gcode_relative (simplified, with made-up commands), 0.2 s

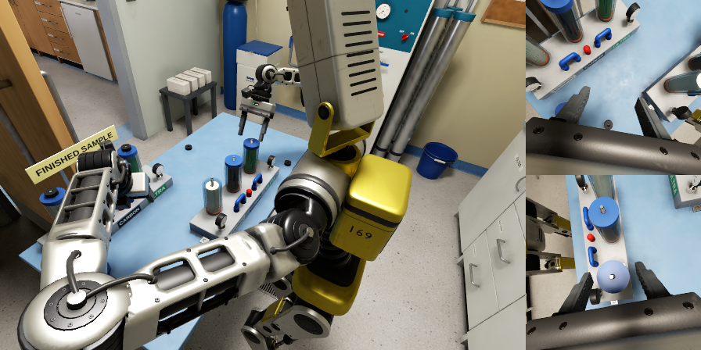R 362 -207 200, -4 47 -88, 100 7 0, 67. L 453 221 203, 30 -36 -88, -77 -64 1, 72. Base. Camera -17 498 717, 31 -69 -66, -88 -47 8

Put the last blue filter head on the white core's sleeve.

T1 G91 G1 X22.1 Y1.6 Z23.9 A0.0 B0.0 C-14.2 S67.5
T2 G91 G1 X9.6 Y27.4 Z-29.3
